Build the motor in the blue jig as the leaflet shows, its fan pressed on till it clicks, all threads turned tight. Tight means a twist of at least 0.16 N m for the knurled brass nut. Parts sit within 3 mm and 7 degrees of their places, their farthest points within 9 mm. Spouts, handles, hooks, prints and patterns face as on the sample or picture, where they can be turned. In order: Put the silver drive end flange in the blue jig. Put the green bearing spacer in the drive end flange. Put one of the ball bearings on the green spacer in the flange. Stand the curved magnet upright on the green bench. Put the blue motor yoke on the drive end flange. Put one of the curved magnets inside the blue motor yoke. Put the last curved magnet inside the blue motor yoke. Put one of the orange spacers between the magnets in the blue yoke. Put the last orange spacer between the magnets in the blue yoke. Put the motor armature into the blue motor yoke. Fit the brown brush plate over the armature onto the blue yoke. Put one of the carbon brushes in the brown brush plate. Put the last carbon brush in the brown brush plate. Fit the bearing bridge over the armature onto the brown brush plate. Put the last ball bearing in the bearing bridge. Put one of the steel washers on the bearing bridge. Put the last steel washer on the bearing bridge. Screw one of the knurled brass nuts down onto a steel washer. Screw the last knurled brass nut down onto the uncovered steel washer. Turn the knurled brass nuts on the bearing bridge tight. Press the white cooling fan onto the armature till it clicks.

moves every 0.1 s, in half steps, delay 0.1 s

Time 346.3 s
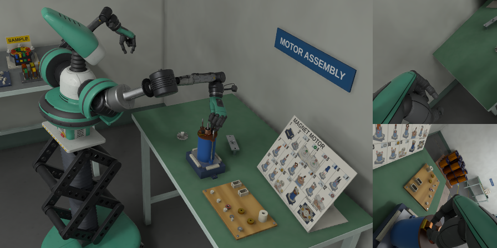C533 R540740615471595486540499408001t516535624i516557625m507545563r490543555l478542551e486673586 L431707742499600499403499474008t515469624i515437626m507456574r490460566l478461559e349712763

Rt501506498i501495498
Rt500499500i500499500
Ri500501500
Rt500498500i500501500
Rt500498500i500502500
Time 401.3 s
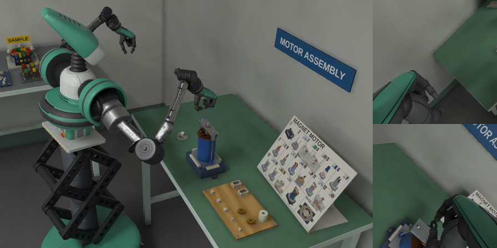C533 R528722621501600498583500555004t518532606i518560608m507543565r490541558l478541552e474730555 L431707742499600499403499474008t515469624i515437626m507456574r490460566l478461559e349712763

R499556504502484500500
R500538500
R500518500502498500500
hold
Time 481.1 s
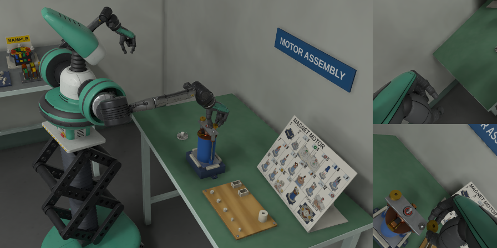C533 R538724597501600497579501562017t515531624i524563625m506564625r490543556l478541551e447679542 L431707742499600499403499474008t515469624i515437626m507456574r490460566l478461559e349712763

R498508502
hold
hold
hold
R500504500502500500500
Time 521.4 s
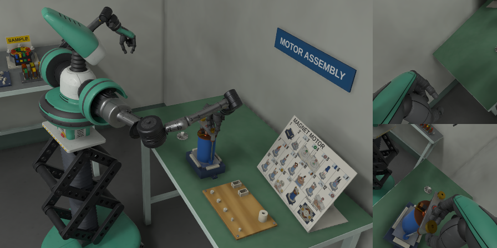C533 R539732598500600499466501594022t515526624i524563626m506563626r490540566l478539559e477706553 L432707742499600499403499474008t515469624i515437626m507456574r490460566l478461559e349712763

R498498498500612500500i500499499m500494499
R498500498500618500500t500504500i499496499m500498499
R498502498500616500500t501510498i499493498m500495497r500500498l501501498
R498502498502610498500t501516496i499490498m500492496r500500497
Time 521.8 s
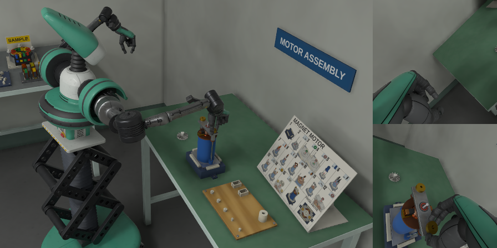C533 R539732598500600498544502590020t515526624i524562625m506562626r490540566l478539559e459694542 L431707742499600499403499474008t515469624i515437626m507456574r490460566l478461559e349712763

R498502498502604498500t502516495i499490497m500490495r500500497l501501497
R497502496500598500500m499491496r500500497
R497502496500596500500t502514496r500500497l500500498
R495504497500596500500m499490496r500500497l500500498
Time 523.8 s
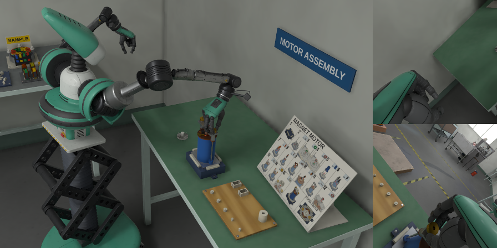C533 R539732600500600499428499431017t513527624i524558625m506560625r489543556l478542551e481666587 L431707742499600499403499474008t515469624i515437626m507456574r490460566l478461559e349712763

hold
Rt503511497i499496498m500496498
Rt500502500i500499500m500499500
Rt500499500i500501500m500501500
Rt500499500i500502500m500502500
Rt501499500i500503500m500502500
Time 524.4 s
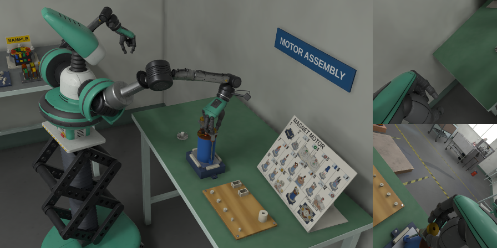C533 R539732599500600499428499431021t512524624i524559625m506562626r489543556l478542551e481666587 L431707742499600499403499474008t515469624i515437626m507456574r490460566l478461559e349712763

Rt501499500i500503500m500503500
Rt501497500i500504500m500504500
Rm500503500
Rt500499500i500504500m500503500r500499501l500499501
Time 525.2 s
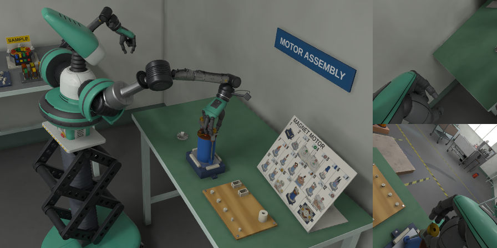C533 R539732599500600498432499427029t514523625i524567626m506568626r490541561l478540554e481665587 L432707742499600499403499474008t515469624i515437626m507456574r490460566l478461559e349712763

R497498505500414500500r500500502l501499504
R496500503500400500500
R498500500500394500500r500500502e460496428
R500500500500394500500r500500502
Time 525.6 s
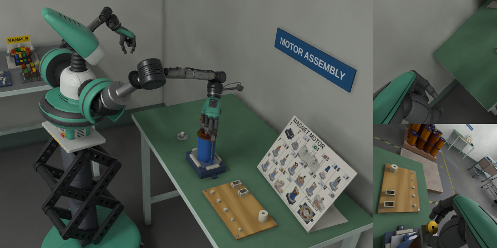C533 R539732600501600499491499400027t515525625i524568625m506568626r490541563l479539558e475661580 L431707742499600499403499474008t515469624i515437626m507456574r490460566l478461559e349712763

R500502502500394500500
R498502502500394500500r500499501
R499500504500394500500
R499498504500392500500m501500500r500499501l500500501e432526426
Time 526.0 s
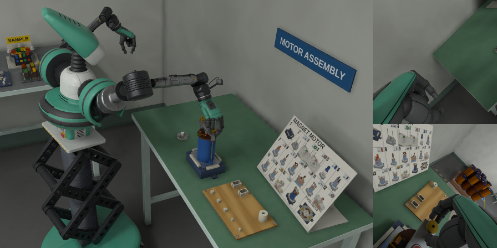C533 R539732599501600499565498424027t515526624i524568625m506568626r490541565l479539558e464664562 L432707742499600499403499474008t515469624i515437626m507456574r490460566l478461559e349712763

R498498502500392500500
R498498500500396500500
R500498500500400500500
R500498500502402498500
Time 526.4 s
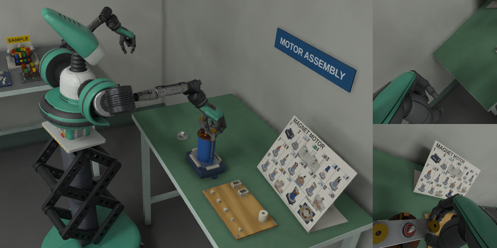C533 R538732599500600498600499492027t515526624i524568625m507568626r490540566l478539559e451671548 L431707742499600499403499474008t515469624i515437626m507456574r490460566l478461559e349712763

R502496500502404498500e490568461
R502496500500406498500e515598464
R502498502498404498500
R502498502498400498500
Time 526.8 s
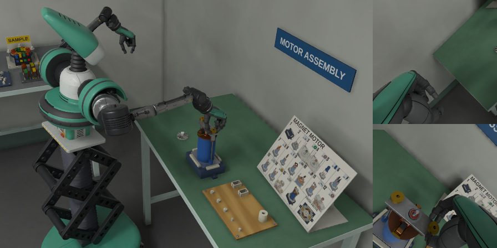C533 R538732599501600499582500558027t515526624i524568625m507568626r490540566l478539559e448686540 L431707742499600499403499474008t515469624i515437626m507456574r490460566l478461559e349712763

R502496500498428498500
R500496500500468500500
hold
hold
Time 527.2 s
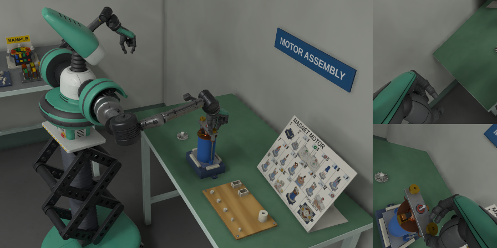C533 R539732599501600499551500586028t516524625i524568625m507568626r490540566l478539559e455695540 L432707742499600499403499474008t515469624i515437626m507456574r490460566l478461559e349712763

Rt499502499
hold
Rt500501500i500497500m500495500
R501502496500502500500t500500501i500496500m500494499
R502502491500516500500t500499500i500496500m500494499
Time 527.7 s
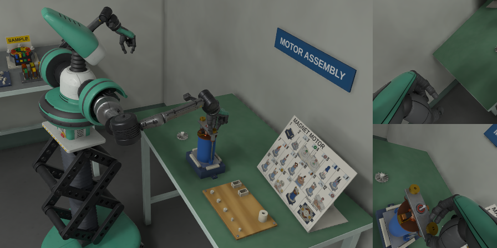C533 R539732599501600499551500586026t515525624i524566625m507565626r490540566l478539559e455695540 L432707742499600499403499474008t515469624i515437626m507456574r490460566l478461559e349712763

R503502493500552500500t500500499i500495500m500495500e472484491
R500500498500584500500t500500499i500495500m499500500
R498500498500596500500t500504500i499499500m499499500
R498500498500596500500t501509499i499498499m500497498r500500499l501500499
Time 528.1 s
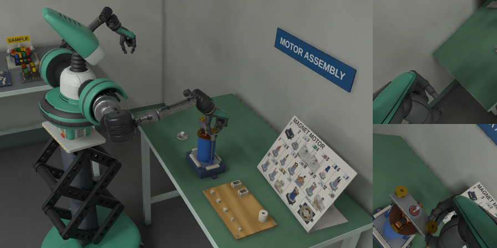C533 R539732598501600499583500556022t515525624i524562626m506562626r490540566l478539559e450691539 L432707742499600499403499474008t515469624i515437626m507456574r490460566l478461559e349712763

R498500500500598500500t501514497i498495498m500494497r500500497l501501497
R500502500500602500500t501516495i499492497m500492496
R500500500500606500500t501514496r500500497l501500497
R502500500500610500500t501515496i499491497m500491497r500500497l501500498
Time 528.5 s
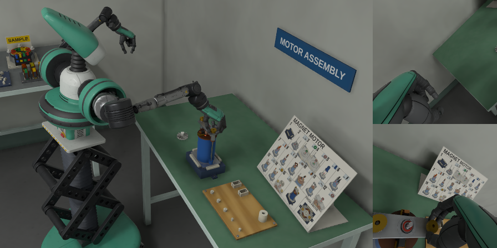C533 R539732598500600498599499486017t515529624i524562625m506561625r490540563l479540557e451681543 L431707742499600499403499474008t515469624i515437626m507456574r490460566l478461559e349712763

R502500498500608500500l500500498e586520542
R502498498500596500500i498492498r500501497l500500498
R501500496500586500500t502516495i498493498m499492497l500501498e567524542
R500500492500586500500e546472556
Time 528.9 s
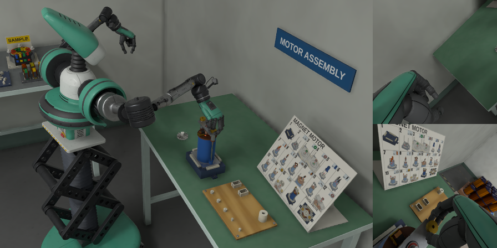C533 R539732599501600499564498423017t514528624i524561625m507561625r490540559l479540554e467684551 L432707742499600499403499474008t515469624i515437626m507456574r490460566l478461559e349712763

R500500490500592502500t503517495i499494498m499493497r500501498l500501498e528414582
R500500492498596502500i499496499m500496498r500501498e519392606
R503498493498604500500e522418612
R503498493500612500500e533468594
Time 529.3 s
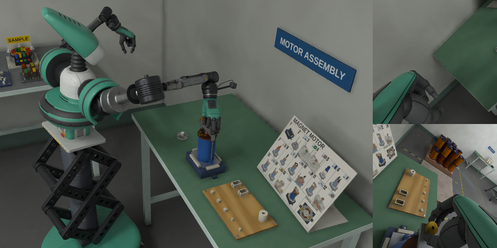C533 R539732599501600498502498400018t515526624i523560625m506558624r490542557l478541552e474671567 L431707742499600499403499474008t515469624i515437626m507456574r490460566l478461559e349712763

R502498491502616500500r500501499l500501499e533494577
R504498491502608500500t504519495e530504559
R505496493500570500500m500495498
Rt506519495i500497499
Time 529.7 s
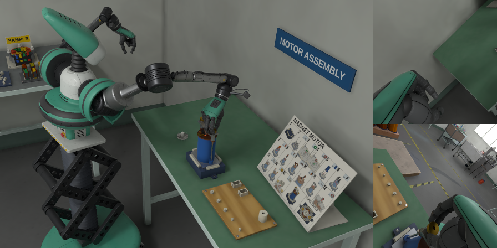C533 R539732600501600498432499427018t512527624i523559625m506561625r490542556l478542551e481667584 L431707742499600499403499474008t515469624i515437626m507456574r490460566l478461559e349712764

R502498491t507519495m500492497
hold
Rt505514496i500498499m500494497
Rt501505499i500499500m500498499
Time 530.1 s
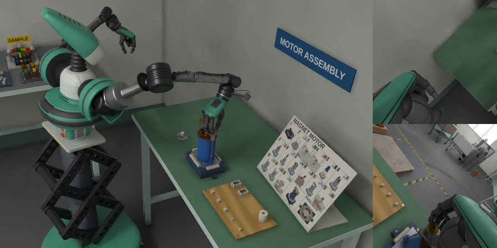C533 R539732600501600498428499430017t513528624i523560625m506561625r490542556l478542551e482667585 L431707742499600499403499474008t515469624i515437626m507456574r490460566l478461559e349712763

Rt499499500i500501500m500501500
Rt500499500m500501500
Rt501499500i500503500m500502500
Rt502500500i500503500m500503500
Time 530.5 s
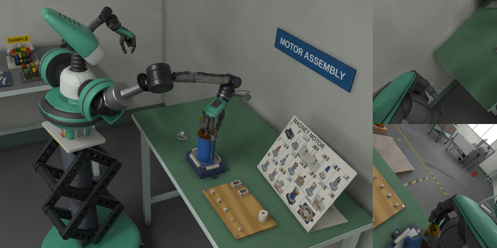C533 R539732599501600498428499430022t511524624i524560625m506562625r490542556l478542551e482667585 L432707742499600499403499474008t515469624i515437626m507456574r490460566l478461559e349712763

Rt501499499i500504500m500504500
hold
Rm500501500
hold
R500500500500496500500
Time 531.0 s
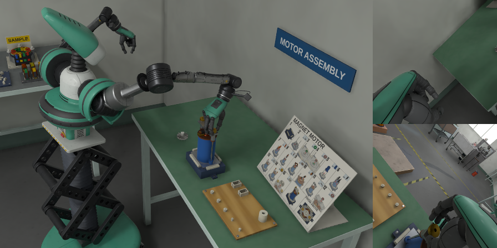C533 R539732599501600498428499430028t512523623i524565625m506566625r490542556l478542551e482667585 L432707742499600499403499474008t515469624i515437626m507456574r490460566l478461559e349712763

R499498504502474500500t501501501i500502501m500502500r500498502l500499501
R499496506502446498500t502502501r500497503
R497496505502418498500i500502500r500499506l501498505
R496498503500398500500t502502500r500500505l501499504
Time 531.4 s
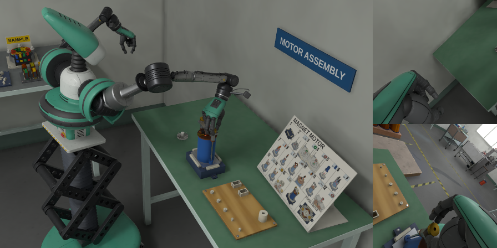C533 R539731599501600499443500418028t513523624i524566626m506568625r490540558l478541552e480666583 L432707742499600499403499474008t515469624i515437626m507456574r490460566l478461559e349712763

R498500502500388500500i500501500r500500503e454484442
R500500502500386500500r500500502l500500502
R499500504500388500500r500500502
R499500504500388498500l500500502e439516416
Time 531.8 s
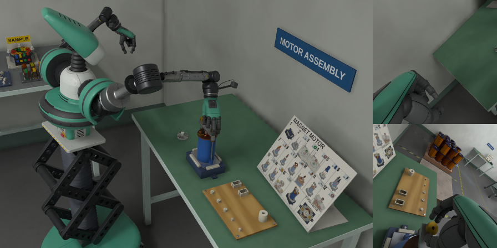C533 R539731599501600500519499402028t515525624i524568625m506568625r490540563l478540556e470663571 L431707742499600499403499474008t515469624i515437626m507456574r490460566l478461559e349712763

R499500504500386498500r500500502l500500502
R499498504500386500500e430526424
R499498504500388500500
R498496502500390498500l501500501
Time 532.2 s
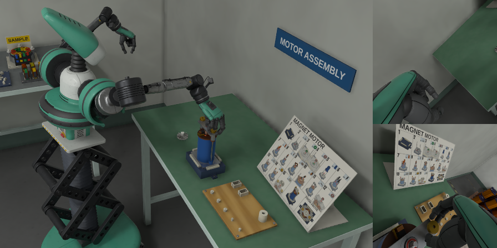C533 R539732600501600499586499449028t515525624i524568625m506568625r490540565l478540558e457668554 L431707742499600499403499474008t515469624i515437626m507456574r490460566l478461559e349712763

R500496502500396498500
R502496502502402498500
R504496501502406498500l500499501e497570466
R502496500500406498500
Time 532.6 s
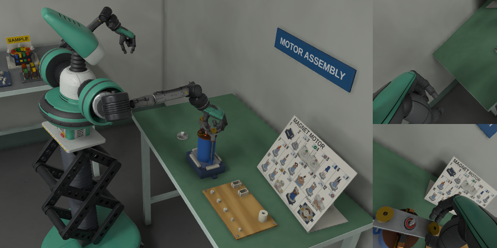C533 R539731600501600499597499524028t515525624i524568625m506568625r490540566l479540559e447677543 L431707742499600499403499474008t515469624i515437626m507456574r490460566l478461559e349712763

R502496500498402498500
R502496500498396498500
R502496500498390500500t499502500
R504496499498386500500t498503500
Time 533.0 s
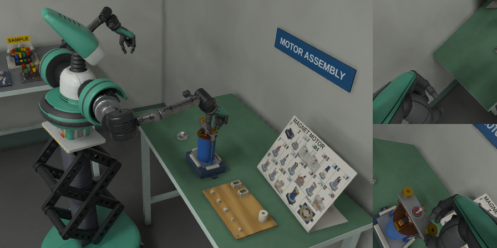C533 R539731599502600499558500582030t516523625i524568625m506568625r490540566l479539560e454692540 L431707742499600499403499474008t515469624i515437626m507456574r490460566l478461559e349712763

R504498499498400500500t498504500
R500500500500442500500t499505500
R498500500t499506499
R496498499498496500500
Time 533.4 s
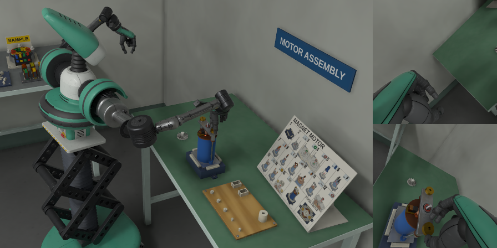C533 R540731600502600500495500600029t515523625i524568625m506568625r490540566l479539560e469702547 L432707742499600499403499474008t515469624i515437626m507456574r490460566l478461559e349712763

hold
Rt501505499
R498502500498502502500t501504499i500496500m500496500
R495504495497504505500t501503500i500495500m500495500
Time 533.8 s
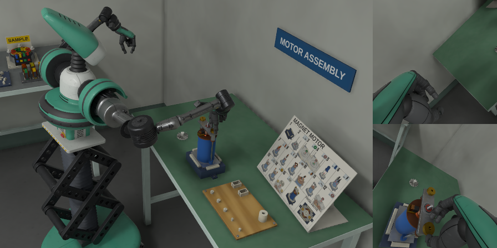C533 R539731599502600500493500600028t514524625i524568625m506568625r490540566l479539560e469702547 L431707742499600499403499474008t515469624i515437626m507456574r490460566l478461559e349712763

R494506491497518505500t501502500i500494500m500494500
R495506493496556503500i500494500m500494500
R497502496498590500500i500494500m500494500
R498498498500606500500i500500499m500497500
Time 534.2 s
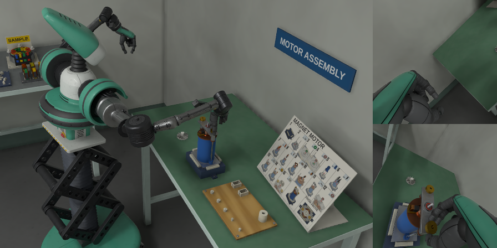C533 R539733598500600498512502599021t514525625i524562626m506562626r490540566l479539560e465699544 L432707742499600499403499474008t515469624i515437626m507456574r490460566l478461559e349712763

R498500498500608500500t501508498i499497498m500497498l500500499
R497502496500604498500t502515496i499494497m499493496r500500497l501500498
R497502496500600498500t502519495i498491498m499490495l501500497
R498502498498598500500t502517495m499489495r500500497e480430520
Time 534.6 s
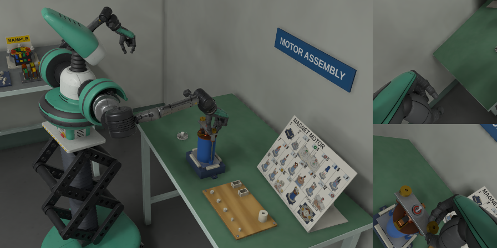C533 R539732598499600498578502563018t514528624i524561625m507562626r490540565l479539559e450686540 L431707742499600499403499474008t515469624i515437626m507456574r490460566l478461559e349712763

R498502498498596500500i498490497r500500497l501500497
R497502496498600500500t501515496m500488495r500500497
R497504496498606500500r500500497l500500498
R497502494496610501500r500500497l500500498e556462556
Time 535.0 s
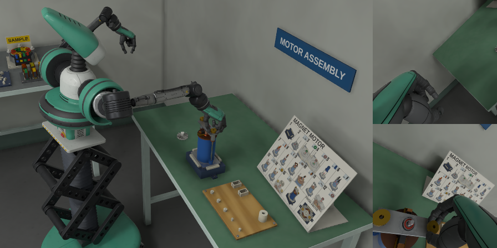C533 R539732599499600499600501497017t515529624i524561626m506562626r491540561l480539555e449673546 L432707742499600499403499474008t515469624i515437626m507456574r490460566l478461559e349712763

R497502494496610501500
R497502494496610501500r499501498l500501498e571476570
R497502493496610501500
R497502493496610501500e565484581
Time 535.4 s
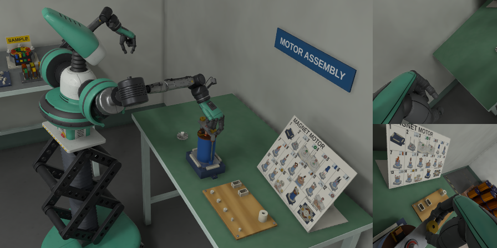C533 R539732599500600499568500426017t515528624i524560625m507561626r490540558l479539553e462667558 L432707742499600499403499474008t515469624i515437626m507456574r490460566l478461559e349712764

R497500493496610501500t500517495i498491497m499491496r500501499l500501499e559490582
R497500494496610501500e554498577
R497500494496610501500
R497498494496610501500i499494498r500502499l500501499
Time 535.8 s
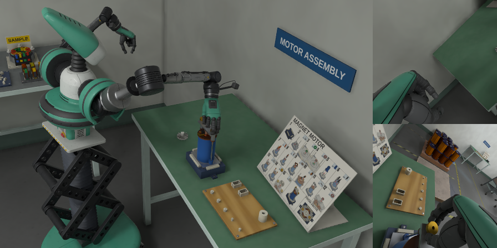C533 R539732599500600499495499400017t514527624i524559625m506560625r490541557l478541552e475664575 L432707742499600499403499474008t515469624i515437626m507456574r490460566l478461559e349712763

R499498494498610500500e536522550
R497498496498578500500t505519495
R496498499498534502500t506519495i499497499
hold
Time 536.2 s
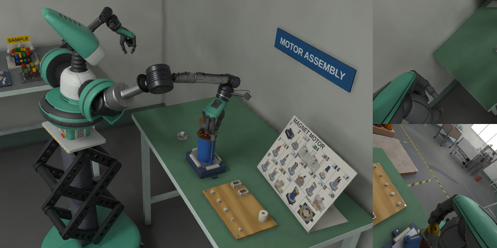C533 R539732599500600498431499428017t510527624i523556624m506561626r490543556l478542551e482668584 L432707742499600499403499474008t515469624i515437626m507456574r490460566l478461559e349713764

R498498498500502500500
hold
Rt506517495m499491496
Rt503508498i500499499m500496498
Rt500499500i500501500m501500500
Rt500499500m500501500
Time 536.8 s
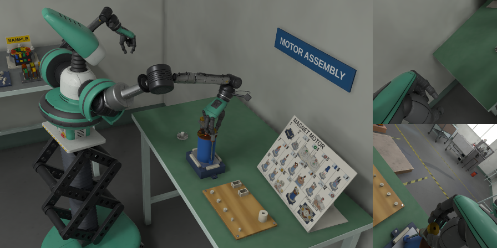C533 R539732599500600498428499431018t511526624i524557624m506561625r490543556l478542551e482668585 L432707742499600499403499474008t515469624i515437626m507456574r490460566l478461559e349712764

Rt500499500i500502500m500502500
R500498498t501499500i500503500m500503500
Rt501497500i500504500m500504500
Rt503494500i500510501m500508500r500498504l500499504
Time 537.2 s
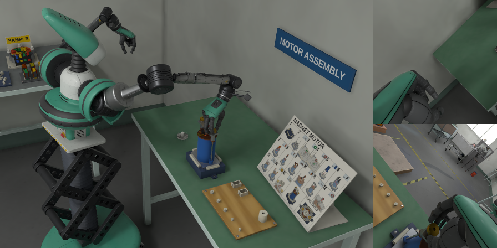C533 R539732599500600498428499431024t511523624i524560624m507564626r490543556l478542551e482668585 L432707742499600499403499474008t515469624i515437626m507456574r490460566l478461559e349713764

Rt504496500i500510501r500499504l500499503
Rt503500500r500498507l501498506
Rt502503500l501500503
R500496500r500500503l500500503
